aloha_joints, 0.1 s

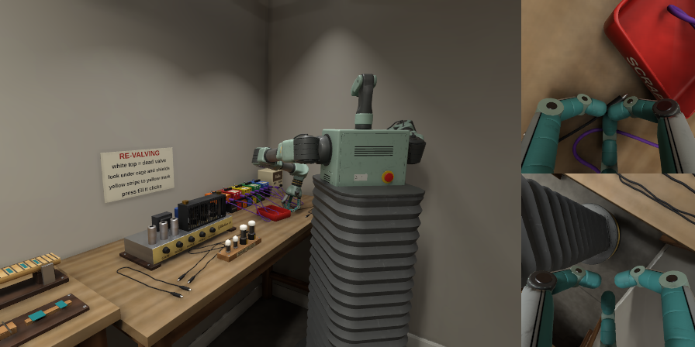R joints 106 34 -122 110 -81 69 -98, 406 -119 120, -26 23 -94, 71 -62 -34, 19, tips 0 -18 132, 15 9 133, -15 9 133. L joints 80 25 -104 92 117 -112 40, 468 183 3, -13 31 -94, -38 86 34, 3, tips 0 9 128, 11 -5 133, -8 -2 133. Torso joints 422. Base. Camera -1002 527 482, 98 -12 -17, -12 -99 1
[1.394, 0.442, -1.820, 1.614, 2.037, -1.955, 0.704, 0.02, 0.000, 0.009, 0.128, 0.011, -0.005, 0.133, -0.008, -0.002, 0.133, 1.857, 0.591, -2.127, 1.912, -1.418, 1.204, -1.703, 0.14, 0.000, -0.018, 0.132, 0.015, 0.009, 0.133, -0.015, 0.009, 0.133, 0.422, 0.000, 0.000, 0.000]

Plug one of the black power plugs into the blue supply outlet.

[1.386, 0.441, -1.822, 1.611, 2.035, -1.952, 0.700, 0.08, 0.000, 0.016, 0.132, 0.014, -0.008, 0.133, -0.013, -0.007, 0.133, 1.857, 0.591, -2.127, 1.911, -1.417, 1.205, -1.704, 0.14, 0.000, -0.018, 0.132, 0.016, 0.009, 0.133, -0.015, 0.009, 0.133, 0.422, 0.000, 0.000, 0.000]
